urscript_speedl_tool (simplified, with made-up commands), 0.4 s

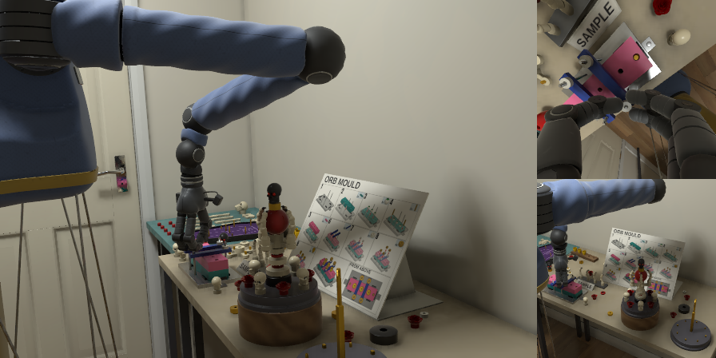R -221 415 1523, -2 100 8, -38 6 -92, 5, tips 0 -17 159, 15 8 159, -15 15 161. Base. Camera 505, -1 15 99, 100 5 0

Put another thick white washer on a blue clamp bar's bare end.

speedl(in_tool([0.001, 0.000, 0.020, 0.00, 0.00, 0.00]), a=5)
rq_move(255)
set_thumb([0.000, 0.000, 0.000])
set_index([0.000, 0.000, 0.000])
set_middle([0.000, 0.000, 0.000])
set_base([0.000, 0.000, 0.000])
